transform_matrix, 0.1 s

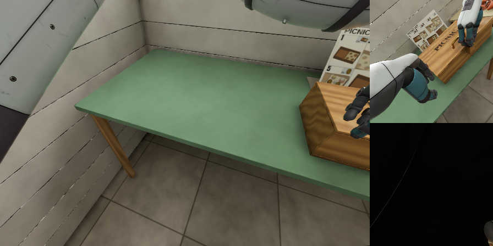R 600 -538 154, -1 12 -99, -8 99 12, 6, tips 23 43 153, 29 71 155, 6 68 154. L 568 -266 217, 0 0 -100, -93 38 0, 30, tips 21 -32 153, 30 -83 155, 6 -83 154. Base. Camera 251 23 441, 66 21 -72, 30 -95 0
right matrix: -0.997 -0.079 -0.011 0.600 -0.080 0.990 0.116 -0.538 0.001 0.116 -0.993 0.154; gripper: 0.006; thumb: 0.023 0.043 0.153; index: 0.029 0.071 0.155; middle: 0.006 0.068 0.154
left matrix: -0.377 -0.926 -0.003 0.568 -0.926 0.377 0.004 -0.266 -0.002 0.004 -1.000 0.217; gripper: 0.030; thumb: 0.021 -0.032 0.153; index: 0.030 -0.083 0.155; middle: 0.006 -0.083 0.154
base: 0.000 0.000 0.000

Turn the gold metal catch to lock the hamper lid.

right matrix: -0.997 -0.078 -0.008 0.602 -0.079 0.991 0.109 -0.537 -0.001 0.109 -0.994 0.156; gripper: 0.000; thumb: 0.022 0.055 0.149; index: 0.029 0.062 0.152; middle: 0.006 0.066 0.153
left matrix: -0.377 -0.926 -0.003 0.568 -0.926 0.377 0.003 -0.265 -0.001 0.004 -1.000 0.217; gripper: 0.031; index: 0.030 -0.082 0.154; middle: 0.006 -0.084 0.154
